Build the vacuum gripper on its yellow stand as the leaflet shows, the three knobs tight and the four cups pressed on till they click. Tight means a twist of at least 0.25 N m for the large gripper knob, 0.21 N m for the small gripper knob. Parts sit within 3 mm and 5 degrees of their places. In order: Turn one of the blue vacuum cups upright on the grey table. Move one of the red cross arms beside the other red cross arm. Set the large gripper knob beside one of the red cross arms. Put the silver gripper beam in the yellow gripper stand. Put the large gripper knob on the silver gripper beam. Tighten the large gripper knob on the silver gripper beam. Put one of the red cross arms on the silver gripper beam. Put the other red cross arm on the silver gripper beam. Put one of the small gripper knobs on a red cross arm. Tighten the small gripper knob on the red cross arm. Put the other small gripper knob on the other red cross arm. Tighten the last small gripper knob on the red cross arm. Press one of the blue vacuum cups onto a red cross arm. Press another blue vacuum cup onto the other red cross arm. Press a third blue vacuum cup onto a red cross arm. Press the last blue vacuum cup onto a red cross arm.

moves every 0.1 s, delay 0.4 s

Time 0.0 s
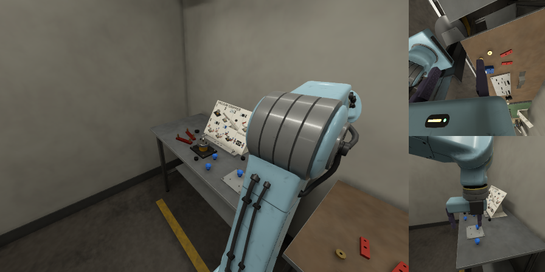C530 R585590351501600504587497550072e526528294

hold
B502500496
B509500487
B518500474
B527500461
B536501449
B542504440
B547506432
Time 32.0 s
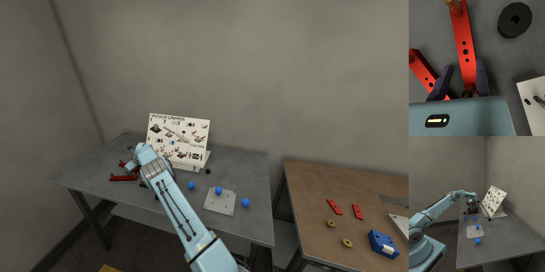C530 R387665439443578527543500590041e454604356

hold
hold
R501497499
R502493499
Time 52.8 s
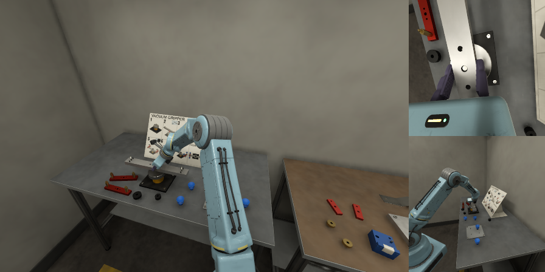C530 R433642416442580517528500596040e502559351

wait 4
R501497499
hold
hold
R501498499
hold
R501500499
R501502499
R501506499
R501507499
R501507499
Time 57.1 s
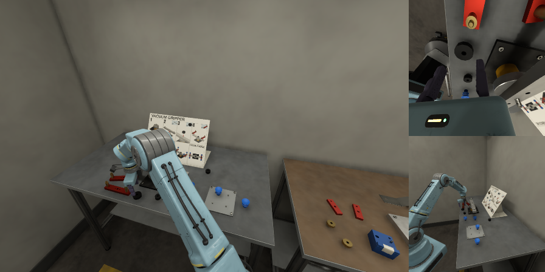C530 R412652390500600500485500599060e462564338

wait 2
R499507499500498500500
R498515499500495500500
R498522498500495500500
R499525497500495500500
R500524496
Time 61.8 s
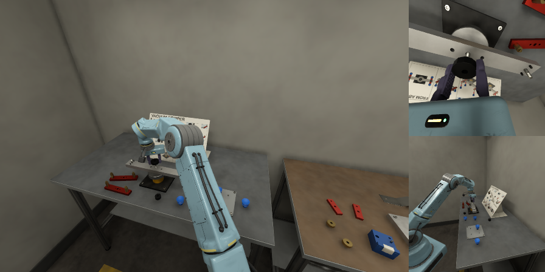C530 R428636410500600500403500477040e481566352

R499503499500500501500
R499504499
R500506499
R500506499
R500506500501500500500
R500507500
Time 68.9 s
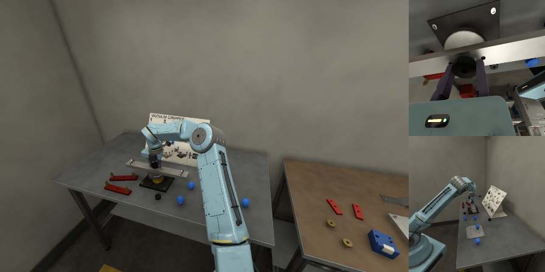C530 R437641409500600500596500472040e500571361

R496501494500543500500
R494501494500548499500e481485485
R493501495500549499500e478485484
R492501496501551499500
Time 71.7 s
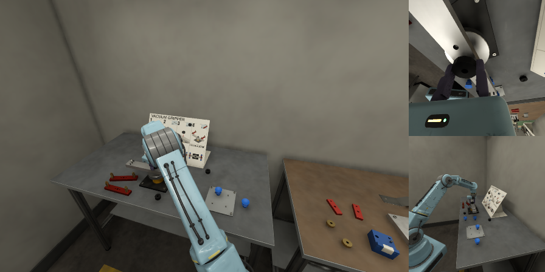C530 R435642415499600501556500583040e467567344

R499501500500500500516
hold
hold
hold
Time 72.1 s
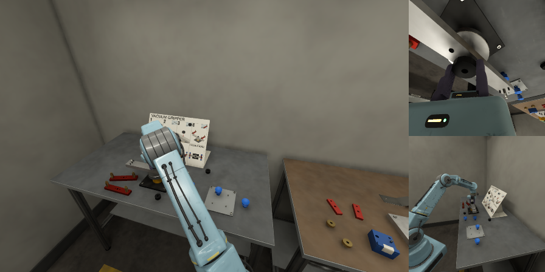C530 R436641414500600500573500568040e466566343

R500500500499498499500
R502500503499495500500
R502500506500488500500
R499500507500475500500
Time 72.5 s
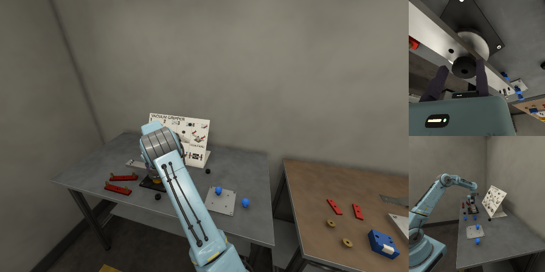C530 R436642414500600501573500568056e466566343

R493500505500461500500
R490500504500452500500
R488500503499447501500
R487500501499444500500
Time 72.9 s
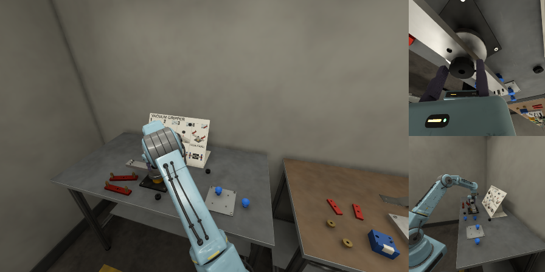C530 R437641416500600500563500577056e467567344

R488500498500445500500
R488500495500445501500
R489501493499444500500
R491500490499443500500
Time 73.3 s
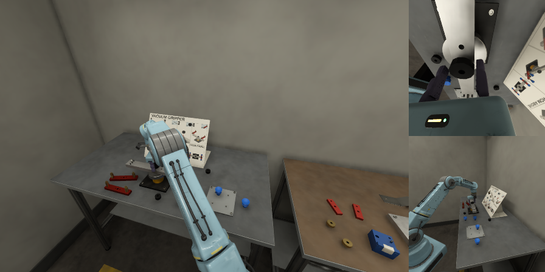C530 R432641417500600500493500600056e469570348

R493500488500443500500e511494502
R497499487500442501500
R500500486499442500500
R502500486499442500500
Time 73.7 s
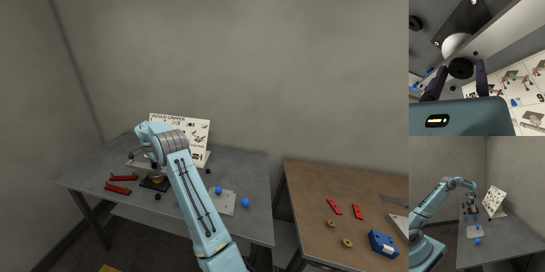C530 R427642415500600500420500560056e471571350

R504500488500444501500
R508500490500444501500
R510500491500445500500
R511499493499445500500
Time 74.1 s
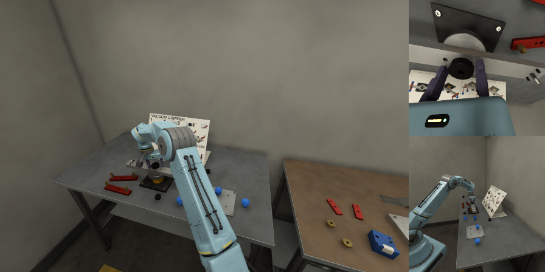C530 R426642409500600500403500476056e476568351

R511499496499447500500e520498506
R512500499500446501500e521500508
R513501501500447501500e519501507
R512500503500449500500e516503507
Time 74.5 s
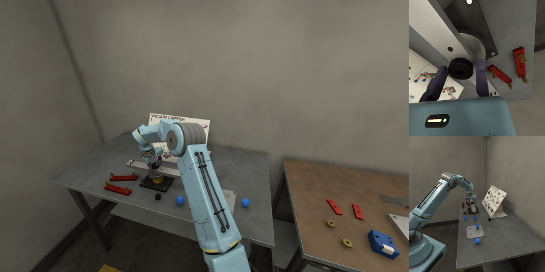C530 R429642405500600500454500411056e483564351

R510500505499451500500
R509500507499451500500e516508510
R507500508500454501500e514509511
R506500508500458501500e510508509
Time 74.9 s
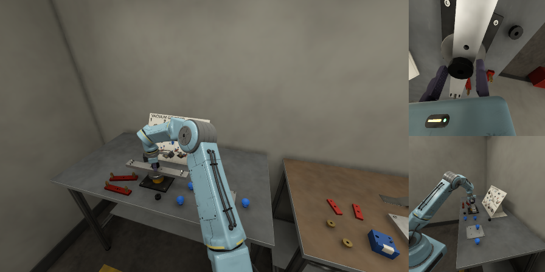C530 R435642404500600500533500405056e491564354

R501500506500471500500
R496501505500484500460
R495500503499493500460
R498500501500498500460
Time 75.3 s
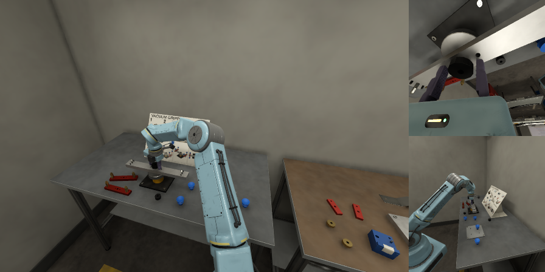C530 R438641407500600500587500451056e498567358

R500500500500500500460
R500500500500500500490
R500500500500500500490
R500500500500501500490
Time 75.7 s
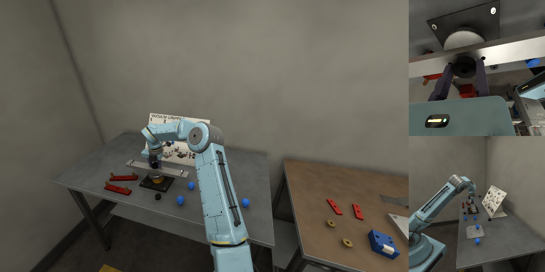C530 R437641409500600500596500472040e498569359

R499500498500513500500
R498501496500529500500
R496501494500539500500e488490490
R495501494500545499500
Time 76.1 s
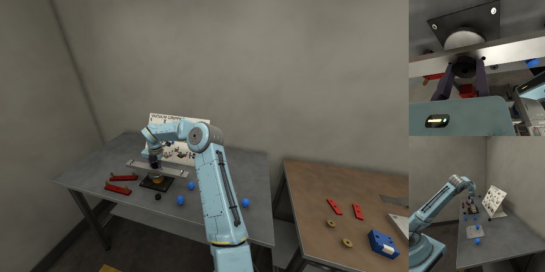C530 R437641409500600500596500472040e498569359

R494501495500549499500
R493501496500551499500
R492501497500551499500
R492501499500551499500
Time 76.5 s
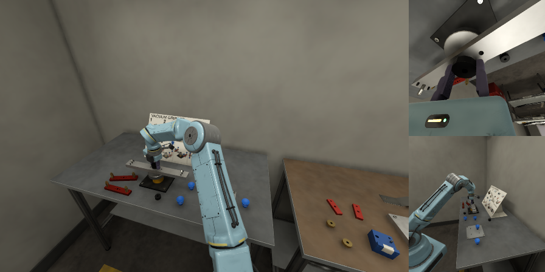C530 R436642407500600500573500432040e495567357

R492501500500552499500
R492501502500552498500
R493501503500553498500e484504497
R493501505500553499500
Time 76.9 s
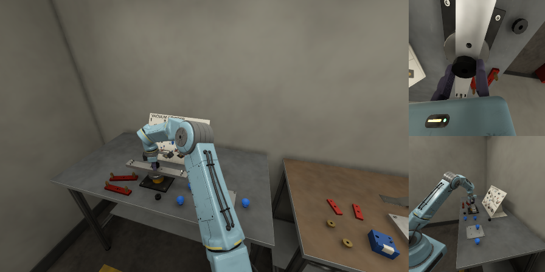C530 R432642406499600500505500400040e489564353

R495501506500555499500
R496501507500556499500
R498501508500558499500
R500501508500556499500
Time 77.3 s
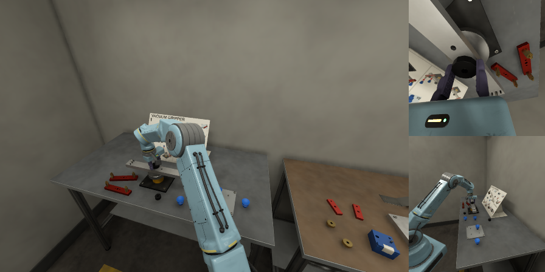C530 R429642407499600500432500427040e482565351

R501501508500556498500
R503501507500556498500
R505501506500557499500e492503498
R506501505499555499500
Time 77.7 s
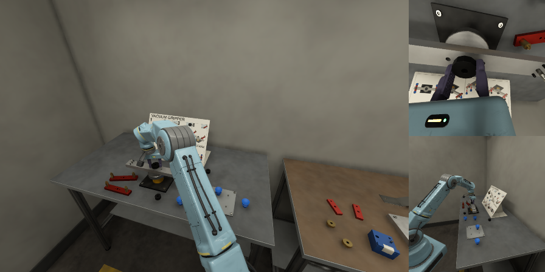C530 R427642411499600500400499503040e476567349

R507501503499556499500
R508501501499556499500
R508501500499557499500
R508501498499557499500
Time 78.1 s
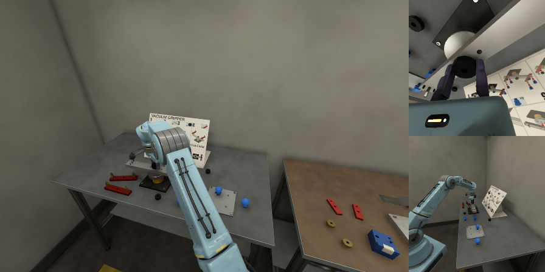C530 R429642415499600501436499577040e471568348

R508501496499556499500
R507501494499555499500
R505500494499549499500e492497491
R503500494499541499500e493498493
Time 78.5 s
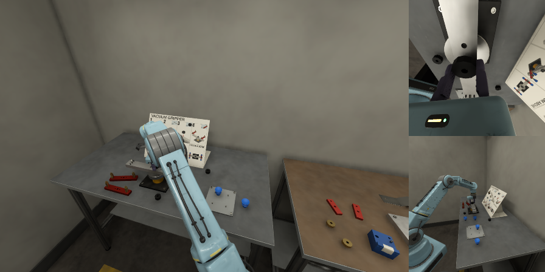C530 R433642416499600501516499599040e468568346

R501500496500524499500
hold
R499500500499501499500
hold
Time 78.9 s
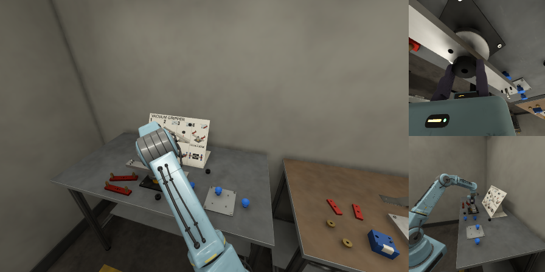C530 R436642414500600501580500560040e464567342

hold
R499500500500500500516
hold
hold
hold
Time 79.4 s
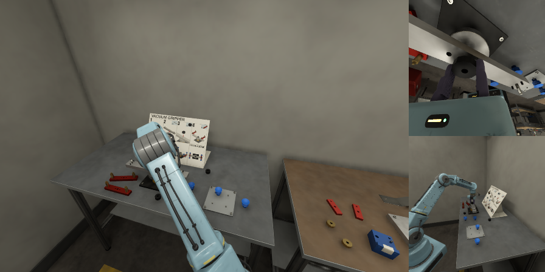C530 R437642413500600500588500547040e462566340

hold
R502500502500496500500
R504500504500491500500
R501500507499477500500
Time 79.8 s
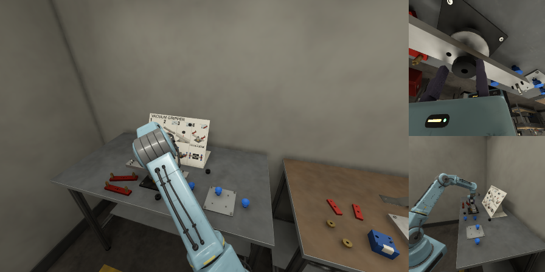C530 R437642413500600500588500547056e462566340

R496500508499461500500
R491501508500451500500
R489500506500446500500
R487500504499444500500
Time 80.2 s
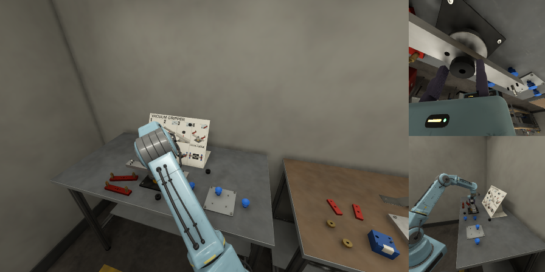C530 R438642414500600501583500556056e463566341

R487500502499444500500
R487501498499445501500
R488500495500444501500
R489500493500444500500
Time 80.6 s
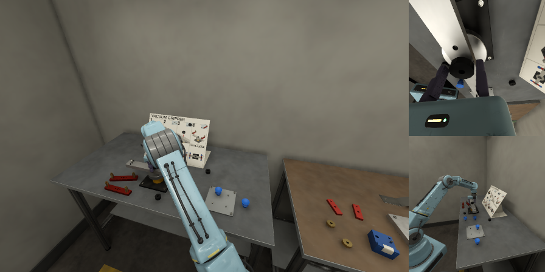C530 R434642417500600500522500598056e467569346

R490500491499443500500
R492500489499442500500e511497503
R496500487500443501500
R499499486500442501500
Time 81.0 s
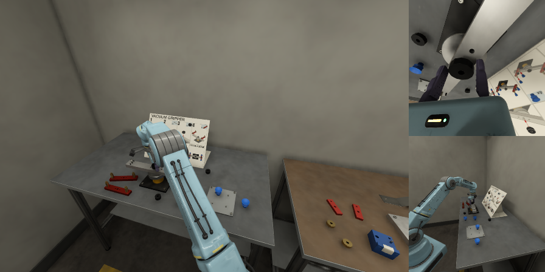C530 R428642416500600500440500580056e469571349

R501500486499441500500
R504500488499443500500
R507500489500444501500
R509500490500445501500
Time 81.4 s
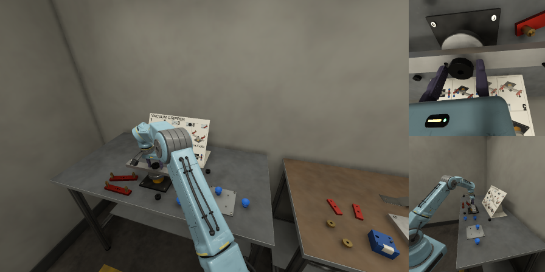C530 R426642411500600500400500504056e473569350

R510499493500447500500
R511500495500446500500
R512500498499447500500e521499507
R512500500499450500500
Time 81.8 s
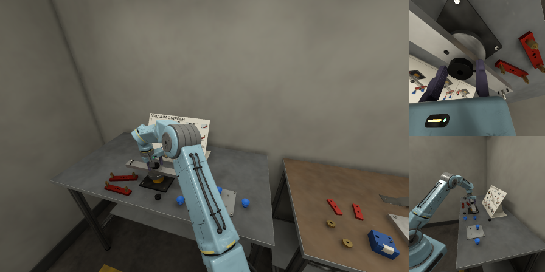C530 R428642406500600500432500426056e480565350

R512500503499450501500
R511500504500450501500
R510500506500452501500
R508500508500451500500e519512514
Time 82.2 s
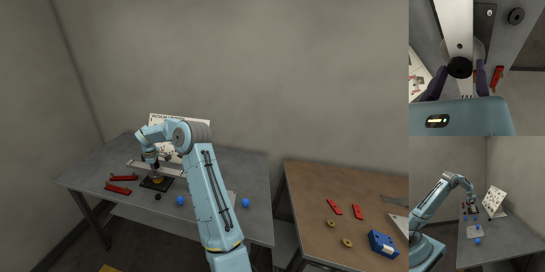C530 R433642404500600500506500400056e487563352

R507500510500452500500e522519519
R505501511499453500500e516518516
R502500509499458500500e507513510
R497500506500473501500
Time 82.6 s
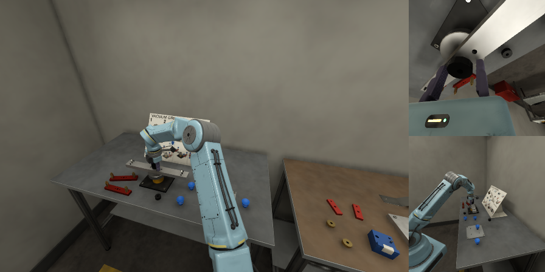C530 R437642406500600500573500432056e494564355

R495501503500487501460
R496500501500496500460
R498500500500499499460
R499500500500500500460
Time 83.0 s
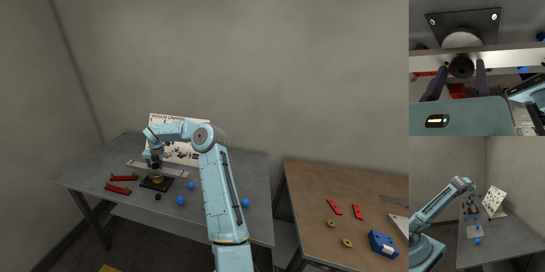C530 R439642410500600500600500491056e501571361

hold
hold
R500500499500504500500
R499500497500515500500
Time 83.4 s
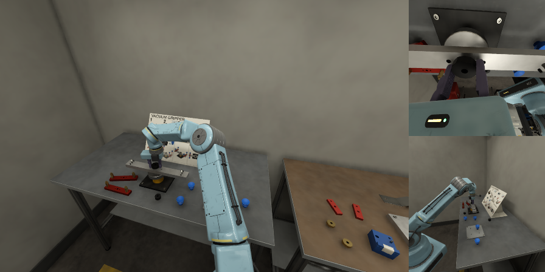C530 R437642411500600500600500498040e500573362

R498501495500527500500
R497501493500539499500e485485486
R496501493500545499500e481482483
R495501493500548499500e485488487
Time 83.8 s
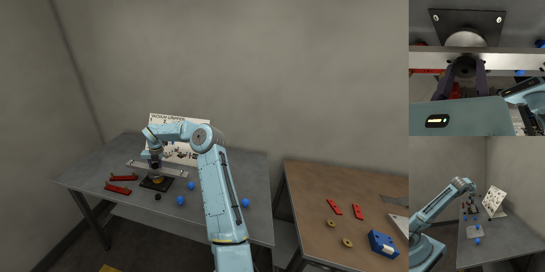C530 R437642410500600500600500492040e500572362

R494501494500549499500
R493501495500549499500
R492501496500549499500
R491501498500551498500
